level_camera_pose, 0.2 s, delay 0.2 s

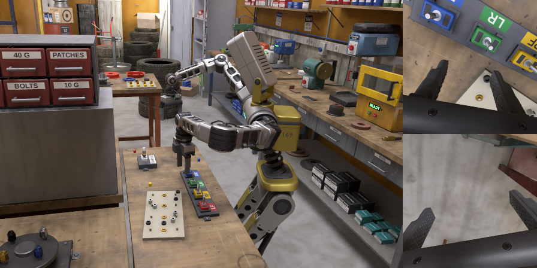R -147 625 1860, 0 100 0, -76 0 -65, 110. L -51 662 1310, 0 100 0, 47 0 -88, 62. Base. Camera 757, 1 36 93, 100 -4 0
R463656715500600500424500435110 L487666577500600500547500412062 B500500500

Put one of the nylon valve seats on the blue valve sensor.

L483674562500600500561500421029
